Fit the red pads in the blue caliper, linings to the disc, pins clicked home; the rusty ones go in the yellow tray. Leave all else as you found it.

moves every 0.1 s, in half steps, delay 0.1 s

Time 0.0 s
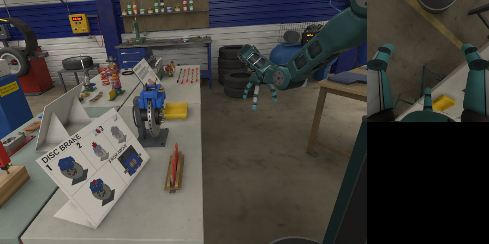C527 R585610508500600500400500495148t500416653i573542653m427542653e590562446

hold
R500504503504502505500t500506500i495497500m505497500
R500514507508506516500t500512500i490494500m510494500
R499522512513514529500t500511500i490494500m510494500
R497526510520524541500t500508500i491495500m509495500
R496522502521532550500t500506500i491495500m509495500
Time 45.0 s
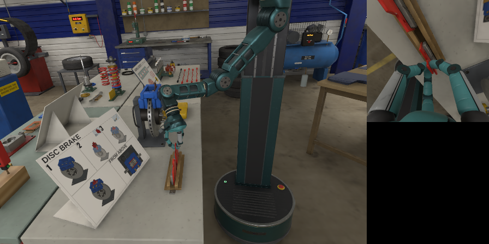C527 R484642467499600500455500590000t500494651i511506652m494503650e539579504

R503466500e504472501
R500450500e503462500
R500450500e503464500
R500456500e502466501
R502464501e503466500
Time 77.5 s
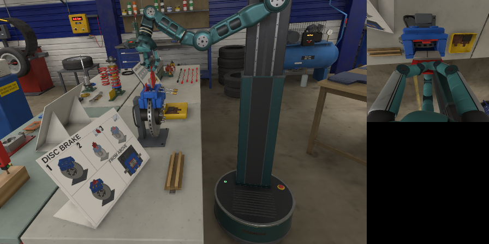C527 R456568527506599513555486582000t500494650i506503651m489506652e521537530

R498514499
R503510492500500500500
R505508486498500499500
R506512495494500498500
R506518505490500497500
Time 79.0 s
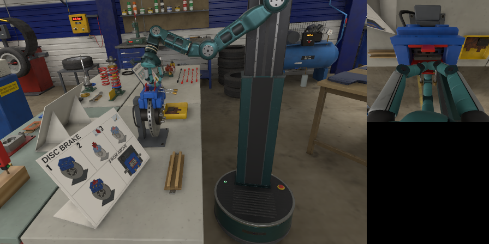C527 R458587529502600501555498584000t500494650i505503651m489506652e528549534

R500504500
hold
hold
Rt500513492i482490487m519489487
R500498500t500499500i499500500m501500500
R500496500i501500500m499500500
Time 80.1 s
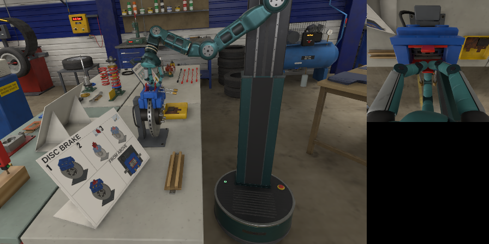C527 R458586529502600501555498584010t500488650i510506651m485509652e528548534

R500470500t500491502i508505501m495503500
R503466500502498501500m500500501
R508472499506488512500
R517482500511476523500m502499500
R535492503517462534500
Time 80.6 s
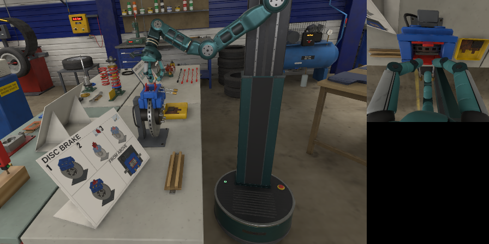C527 R459579529493600505547499588026t500479652i518510652m481511653e530551533

R551498505522452541500
R561506507524450545500
R567510509524450545500
R572514510524450545500
R573516508526450546500
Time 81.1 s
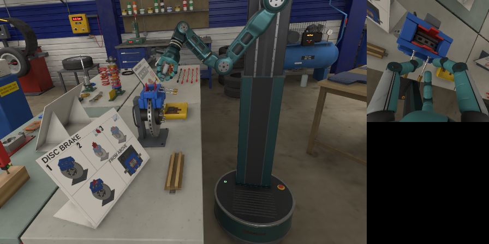C527 R474580531449585512505489599025t500479652i518510652m482511652e553572532

R571520507525450548500
R570524506527452549500
R562526503527458549500
R554528500525462548500
R543532499523466546500
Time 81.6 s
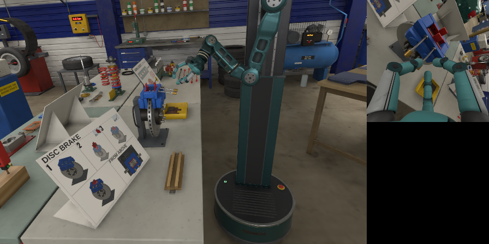C527 R491585532414552500476461589025t500479652i518511652m482511652e587585527

R532536501521470547500
R519542501521472547500
R509544501519476546500
R499542504517478544500
R493540507516482543500
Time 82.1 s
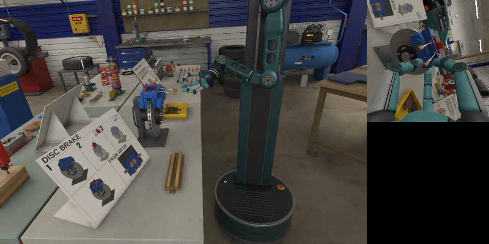C527 R495595532402513482478437575025t500479652i518511652m482511652e602585520

R491532506511486533500
R492520504508490523500
R496510502
hold
hold
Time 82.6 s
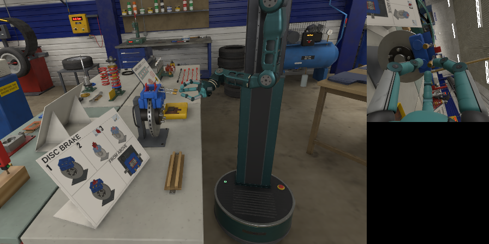C527 R493599533403496476485429569025t500479652i518511652m482511652e601586521

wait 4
R498500499
hold
hold
R499500502
hold
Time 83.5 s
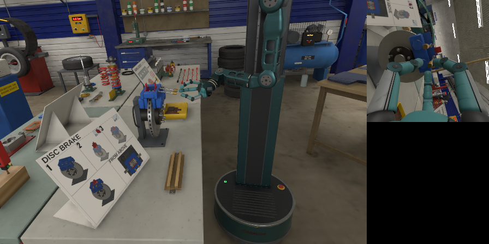C527 R493599533403496476485429569025t500479652i518511652m482511652e600586521

hold
R485496504500496503500t500505500i496498500m504498500
R473494507500494503500
R468494507t500505500i496498500m504498500
R473496503t500505500i496498500m504498500
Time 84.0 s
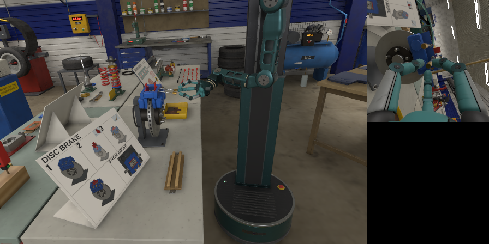C527 R489599534404495473484429569018t500483652i515509652m484509652e596586524

R484498501t500505500i496498500m504498500
R496500499t500505500i496498500m504497500
Rt500499500i496497500m499500500
Rt500505497i494497497m506496497
R497500500t500516491i482490488m520489488
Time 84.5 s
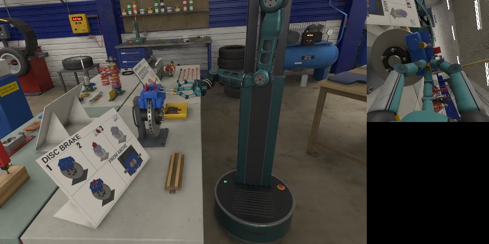C527 R487598534404495473484429569011t500486653i511506653m486508653e594586525

Rt500522488i477487483m526485482
Rt500520489
hold
R501498498500500497500
R501492496500500490500
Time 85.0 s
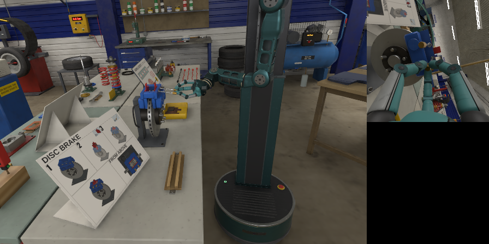C527 R486598534404495473484429569007t500489652i510505652m488507652e594586525

R502484494500502483500
R500482493498502482500
R497484493498500482500
R494488495499500487500
R490492497500500493500
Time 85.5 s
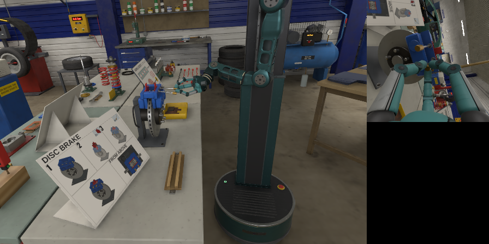C527 R486595533404510475475433570007t500489652i510505652m488507652e593585526

R481496499500500497500
R473500500
R467500501
R464500501
R462498502t500520488i477487483m525484481
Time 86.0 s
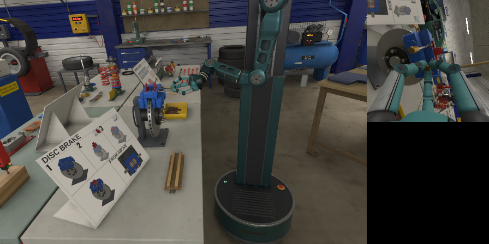C527 R480594533404512475474433570007t500489652i509505651m488507652e588585529

R459500502t500523486i474486480m528483478
R450498504t500525483i472484476m531482476
R450502504t500526483i470483475m532482475
R457500501
R466498500
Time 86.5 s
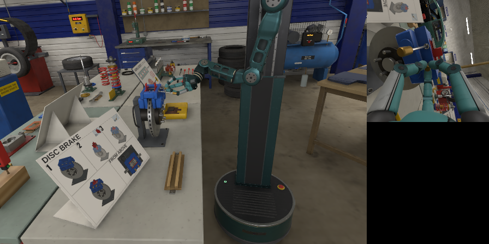C527 R472594534404512475474433570006t500489652i509505651m488507651e581584531

R472498502
R474500501
R476500500
R477500498
R478500499
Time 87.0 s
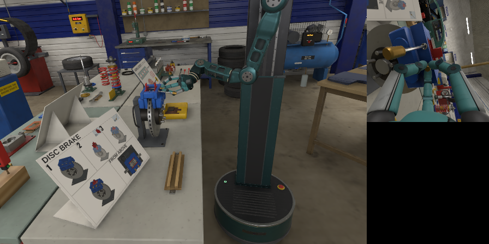C527 R469594534404512475474433570006t500489652i509505651m488507651e578583532

hold
hold
R483500500t500514493i484491490m518490490
R487500498t500499500i499500500m501500500
R491500499i501500500m499500500
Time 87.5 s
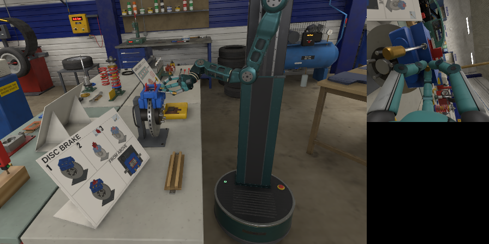C527 R469594534404512475474433570007t500489652i509505651m488507652e578583532

R494500498t500499500i501501500m499500500
R497502498t500499500i501501500m499501500
R503500500t500498500i502501500m499501500
R506500499t500493500i506504500m494503500
R506500499t500493500i506504500m494504500
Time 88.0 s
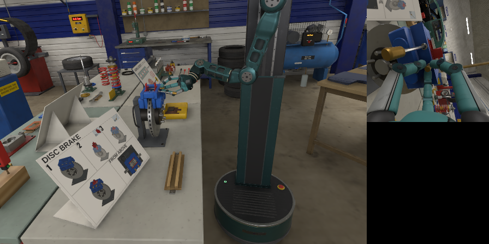C527 R469594534404512475474433570014t500485652i512507652m485509652e579583532

R508498499i505503501m496502501
R513498499m500500501
R521498498
R528498498
R534498497
